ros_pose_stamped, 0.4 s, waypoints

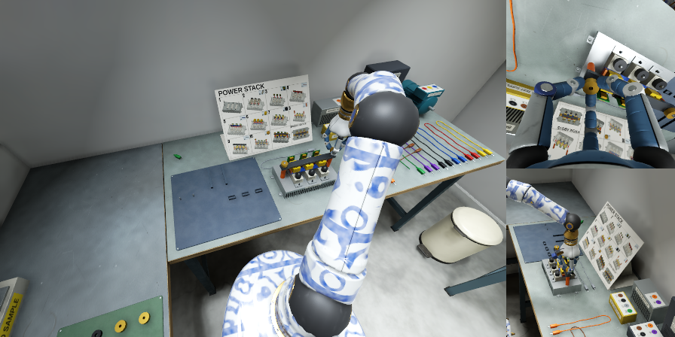R 518 -281 137, 0 0 -100, 0 100 0, 20, tips 0 -18 146, 16 9 146, -15 9 146. Base. Camera 16 135 690, 64 -13 -76, -20 -98 0
pose: {position: {x: 0.5184, y: -0.2814, z: 0.1369}, orientation: {x: -0.001, y: 1.000, z: 0.001, w: 0.001}}
gripper: {position: 0.0199}
thumb: {thumb_x: 0.0000, thumb_y: -0.0183, thumb_z: 0.1456}
index: {index_x: 0.0159, index_y: 0.0094, index_z: 0.1460}
middle: {middle_x: -0.0146, middle_y: 0.0088, middle_z: 0.1465}
base: {forward: 0.0000, left: 0.0000, turn_left: 0.000}

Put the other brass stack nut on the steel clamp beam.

pose: {position: {x: 0.5177, y: -0.2814, z: 0.1271}, orientation: {x: 0.005, y: 1.000, z: -0.003, w: 0.001}}
gripper: {position: 0.0050}
thumb: {thumb_x: 0.0000, thumb_y: -0.0093, thumb_z: 0.1416}
index: {index_x: 0.0025, index_y: 0.0013, index_z: 0.1387}
middle: {middle_x: -0.0009, middle_y: 0.0018, middle_z: 0.1396}
base: {forward: 0.0009, left: -0.0003, turn_left: 0.000}
